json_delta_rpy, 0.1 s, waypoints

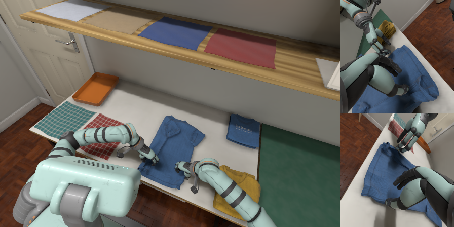R 450 -131 857, 0 0 -100, 37 93 0, 34, tips 12 16 105, 18 63 105, 3 63 105. L 436 35 873, 0 1 -100, -13 99 1, 32, tips 13 -17 104, 18 -61 106, 3 -61 105. Base. Camera 103 -170 1641, 64 22 -74, 38 -92 5

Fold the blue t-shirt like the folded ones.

{"right": {"position": {"x": 35.3, "y": -7.2, "z": 10.0}, "rotation": {"roll": 0.1, "pitch": -0.2, "yaw": 1.0}, "grip": 0.44, "thumb": {"thumb_x": 0.1, "thumb_y": 0.3, "thumb_z": -0.2}, "index": {"index_x": 0.0, "index_y": 0.7, "index_z": 0.9}, "middle": {"middle_x": 0.0, "middle_y": 1.0, "middle_z": 0.2}}, "left": {"position": {"x": -1.7, "y": -22.3, "z": 0.0}, "rotation": {"roll": -0.3, "pitch": -0.1, "yaw": 1.7}, "grip": 0.38, "thumb": {"thumb_x": 0.1, "thumb_y": -0.3, "thumb_z": 0.0}, "index": {"index_x": -0.1, "index_y": 0.7, "index_z": 0.0}}, "base": {"forward": -0.1, "left": -0.4, "turn_left": 0.0}}
